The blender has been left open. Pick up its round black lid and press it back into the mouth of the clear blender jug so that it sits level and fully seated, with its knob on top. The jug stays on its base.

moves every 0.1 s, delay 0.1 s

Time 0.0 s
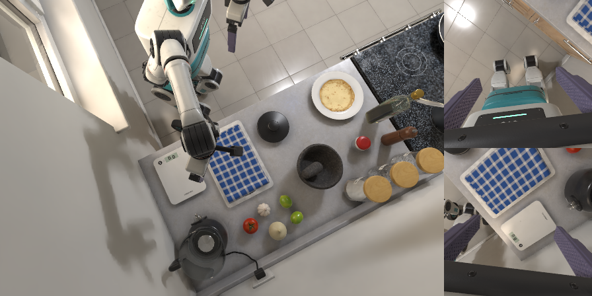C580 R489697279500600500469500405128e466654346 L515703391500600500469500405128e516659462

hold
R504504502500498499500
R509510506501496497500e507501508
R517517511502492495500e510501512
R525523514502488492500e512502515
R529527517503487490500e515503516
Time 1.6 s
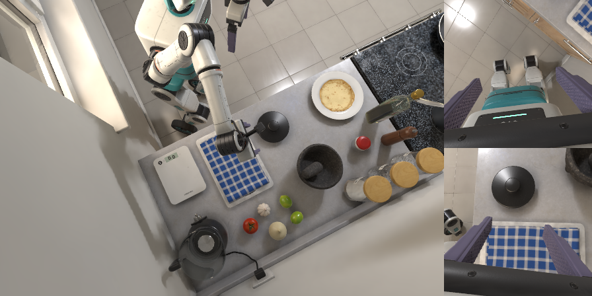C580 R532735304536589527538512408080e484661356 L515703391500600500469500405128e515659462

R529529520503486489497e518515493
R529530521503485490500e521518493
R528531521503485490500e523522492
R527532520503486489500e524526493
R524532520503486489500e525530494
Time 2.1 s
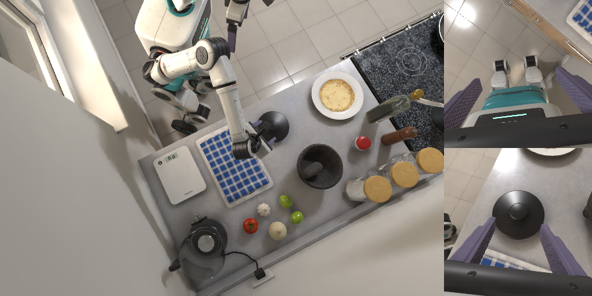C580 R546751314542580542563508422076e494670352 L515703391500600500469500405128e516658462

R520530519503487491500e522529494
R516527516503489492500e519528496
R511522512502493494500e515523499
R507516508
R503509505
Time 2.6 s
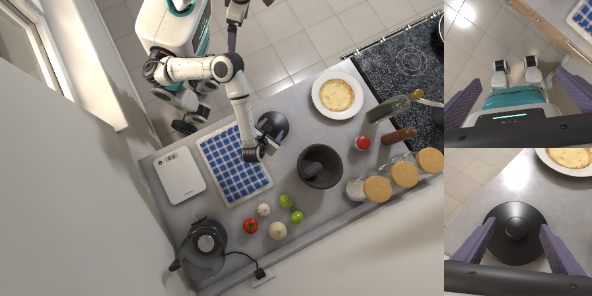C580 R557767324543571556579500439076e506685349 L515703391500600500469500405128e516659462

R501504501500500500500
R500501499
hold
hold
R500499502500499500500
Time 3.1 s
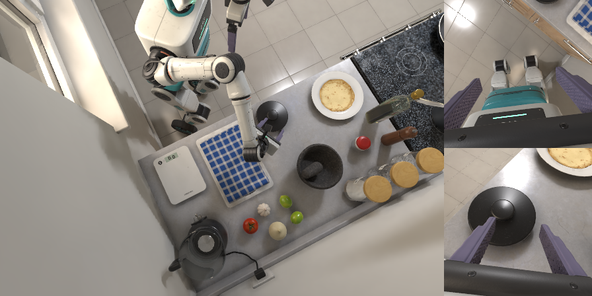C580 R558769325543571556579500439076e507687350 L515703391500600500469500405128e516659462

R500499508500494500500
R501498515500488500500
R502499521500485500500
R501501524500483500500
R501504523500482500500
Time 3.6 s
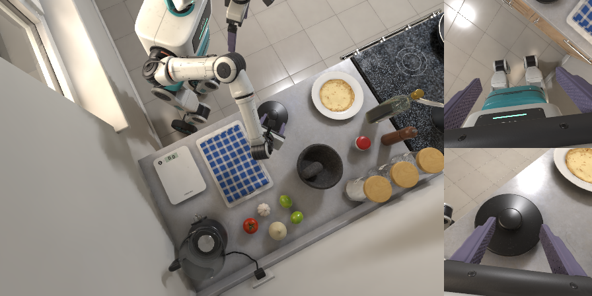C580 R558769332532571563589500455076e508688351 L515703391500600500469500405128e516659462

R501507521500483500500
R501512516500487500500
R501514510500492500500
R500513505
R500509501
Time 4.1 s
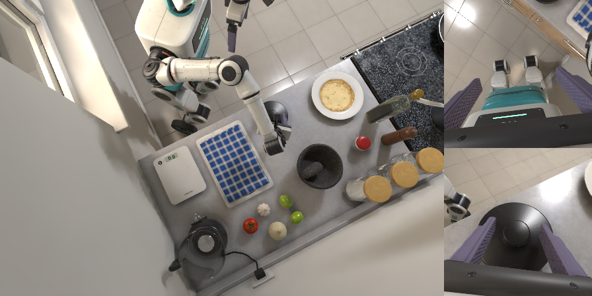C580 R559774341515571569598500478076e511695352 L515703391500600500469500405128e516658462

R500504500
hold
hold
R500500500500500500460
R500500500500500500460
R500500500500500500460
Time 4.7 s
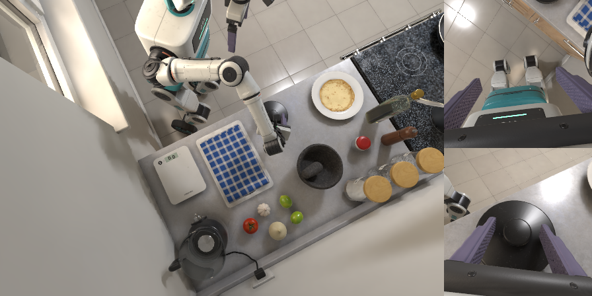C580 R559776341515571569598500478076e511696352 L515703391500600500469500405128e516659462

R500500500500500500460
R500500500500500500460
R500500500500500500490
R500500500500500500490
R500500500500500500490
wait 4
R500493500
R500484499
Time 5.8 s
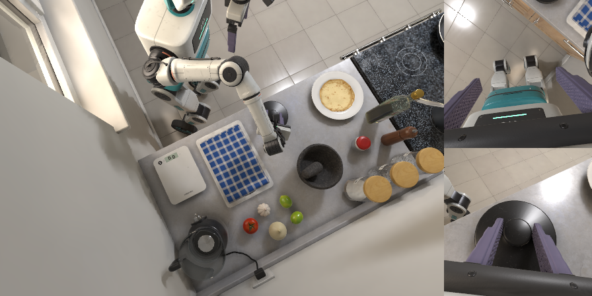C580 R559776341515571569598500478051e511696352 L515703391500600500469500405128e516659462

R500474499500502500500
R501466498500505500500
R501458496500510500500e486472508
R501453494500515500500e480465507
R502450491500517500500e477464507
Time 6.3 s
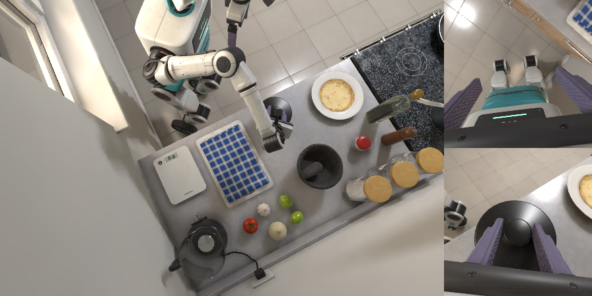C580 R559758339524571566594500466051e507686355 L515703391500600500469500405128e516659462

R502449488501517500500e478469508
R502450484501518500500
R502451480500518500500
R502453476500518500500
R502455473500518500500
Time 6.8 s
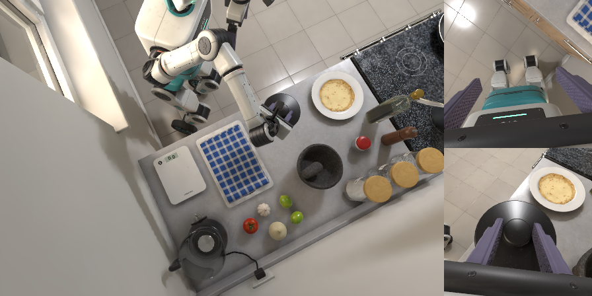C580 R560730331545571554577500436051e496670359 L515703391500600500469500405128e516659462

R501457469500518500500
R499460466500518499500
R497463463500518499500
R496466460500518500500
R495470457500518500500e489494486
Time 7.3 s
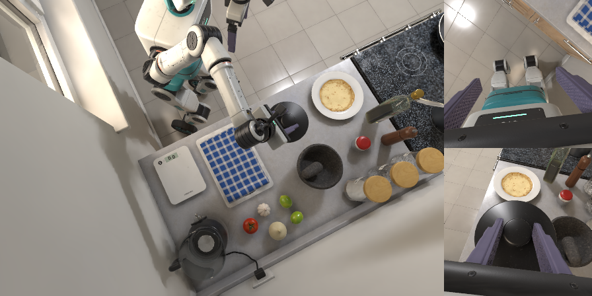C580 R559707312561571535550500413051e489664358 L515703391500600500469500405128e516659462

R493472455500518499500
R489475453500519499500
R487479453500519500500
R485481453500518500500
R483484452499518500500
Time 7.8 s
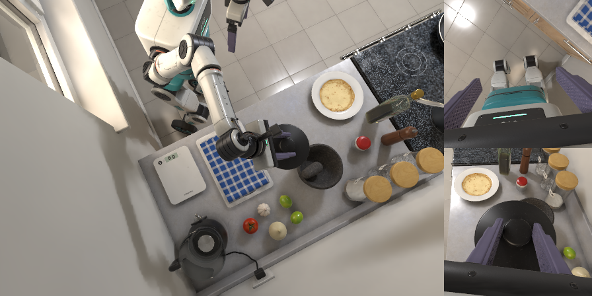C580 R553693286569571512516501401051e484662349 L515703391500600500469500405128e516659462

R481486452499518499500
R479487453500518499500
R476489453500519500500
R474492454500519500500
R472493455499518500500
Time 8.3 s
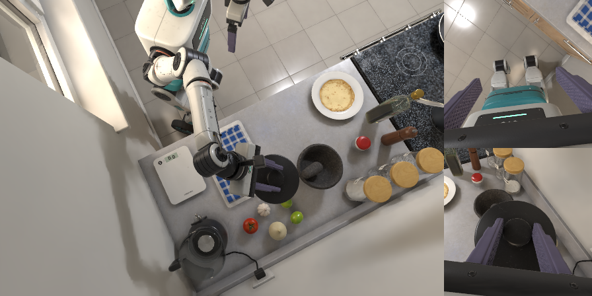C580 R541686260569571487481501402051e480663339 L515703391500600500469500405128e516659462

R470494456499518500500
R468495458500519500500
R466496459500519500500
R464497460499518500500
R463498461499518500500
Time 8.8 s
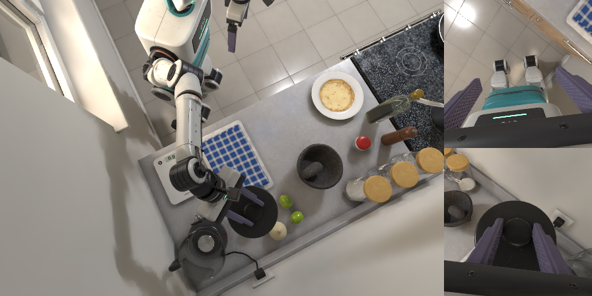C580 R525683238561571466450500413051e476665330 L515703391500600500469500405128e516659462

R462498463499518499500
R460499465500518500500
R459500467500518500500
R459501469499518500500
R464501475499514500500
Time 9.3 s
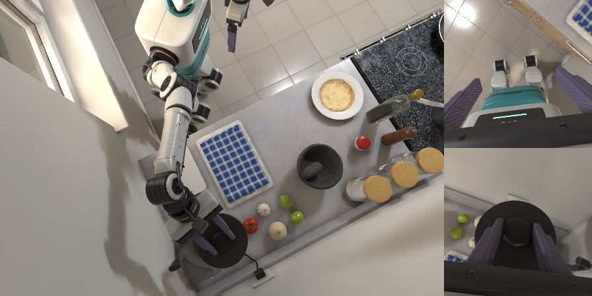C580 R500683216544571445422500438051e471668321 L515703391500600500469500405128e516659462

R470501480500509500500
R476500485500505500500
R483501490
R492500496
R498499499
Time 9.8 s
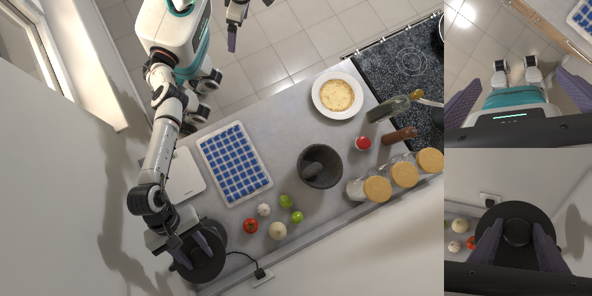C580 R486684207537571440414500448051e465670315 L515703391500600500469500405128e516659462

hold
hold
R502503498
R504505496
R504506497
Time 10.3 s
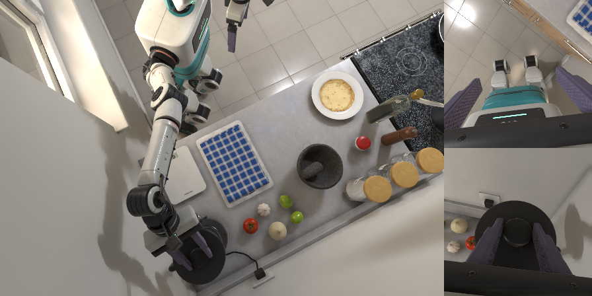C580 R487684207537571440414500448051e465670314 L515703391500600500469500405128e516659462

R501507499
R500507501
R500507501
R500508500
R500507500
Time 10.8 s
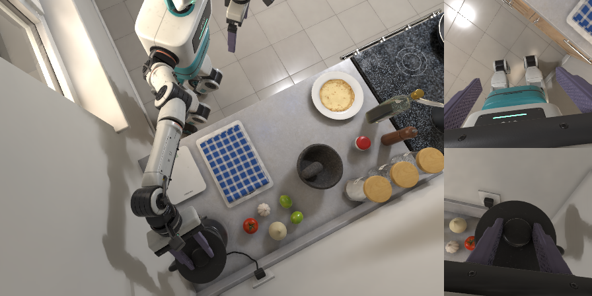C580 R487688206537571440415500448051e467671315 L515703391500600500469500405128e516659462

R500504500
hold
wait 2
R500501500
R500503501
R500505501
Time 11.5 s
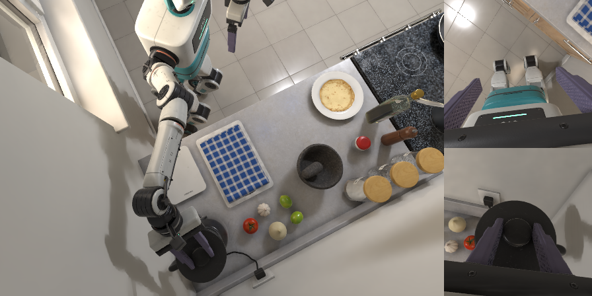C580 R487690206537571440414500448051e469671316 L515703391500600500469500405128e516659462

R500507500
R500510499
R500512499
R500515499
R500502499502500501500
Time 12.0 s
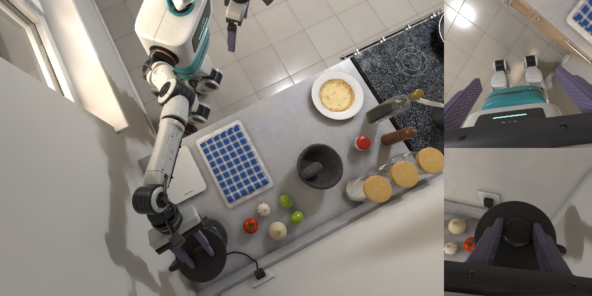C580 R487690206538569438414500448051e470670318 L515703391500600500469500405128e516659462

hold
hold
hold
R500501500
R500501499500500500500
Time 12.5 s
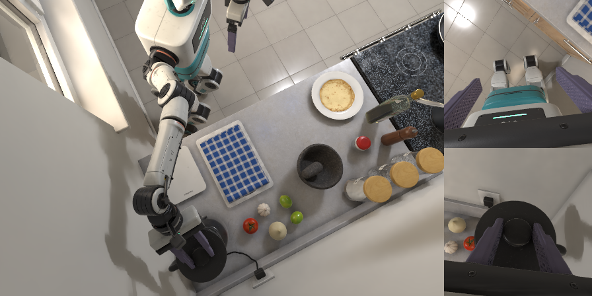C580 R488690206537570439414500448051e469670317 L515703391500600500469500405128e516659462

R500501500501500500500
hold
R500500500501500500525
hold
hold
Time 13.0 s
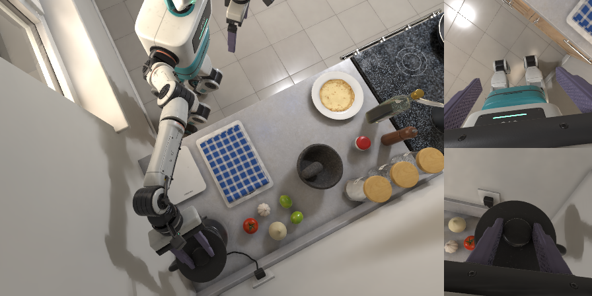C580 R488690206537571439414500448051e469671316 L515703391500600500469500405128e516659462

R500501500500500500500
hold
hold
R499495502
R497487504
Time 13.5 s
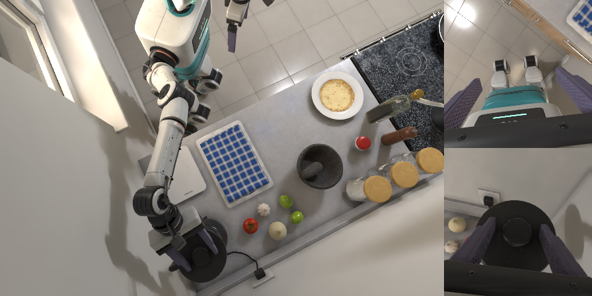C580 R488690206537571440414500448076e469671316 L515703391500600500469500405128e516659462

R494478509
R490471516
R487467521
R486467523
R488472520
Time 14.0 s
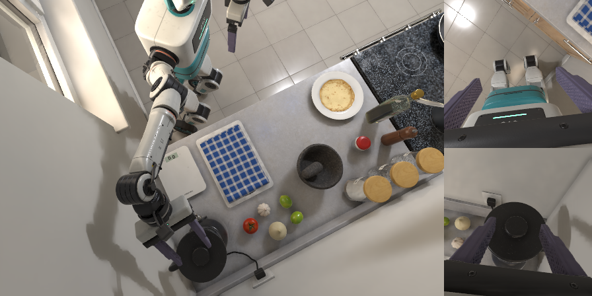C580 R482676214537571439414500448076e465666319 L515703391500600500469500405128e516659462

R491480514
R495488508
R498495503
hold
hold
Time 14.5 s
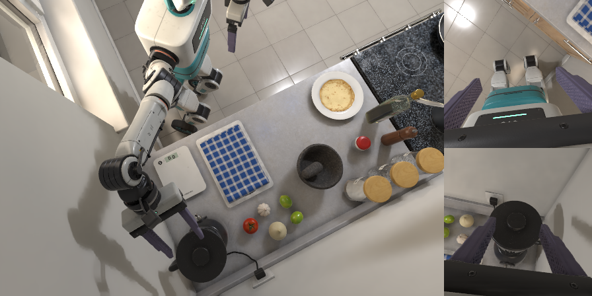C580 R479668220537571440414500448076e461663322 L515703391500600500469500405128e516659462

hold
hold
hold
hold
hold
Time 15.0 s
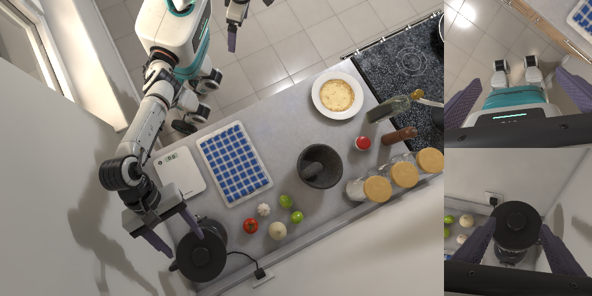C580 R479668220537571440414500448076e461663322 L515703391500600500469500405128e516659462

hold
hold
hold
hold
hold
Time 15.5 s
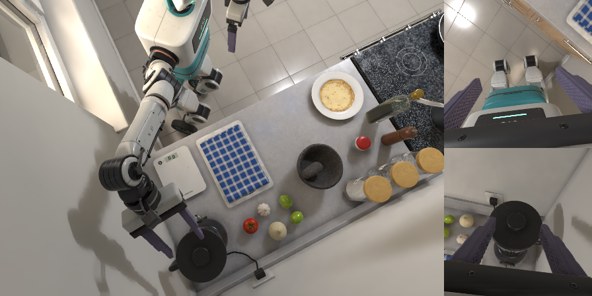C580 R479668220537571440414500448076e461663322 L515703391500600500469500405128e516659462

done
